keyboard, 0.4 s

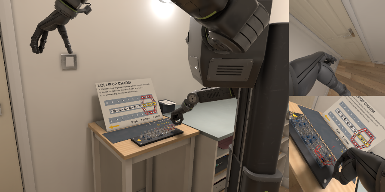R 191 422 1072, 1 100 0, -78 1 62, 0, tips 14 35 91, 16 43 92, 6 37 53, -8 36 47, -18 35 42. L -282 5 634, 0 100 0, 100 0 -8, 81, tips 13 10 103, 18 -89 104, 3 -89 105, -11 -90 102, -24 -88 86. Base. Camera 466, 0 23 97, 100 -1 0

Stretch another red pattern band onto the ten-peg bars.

R> a2 f3 s2 e3
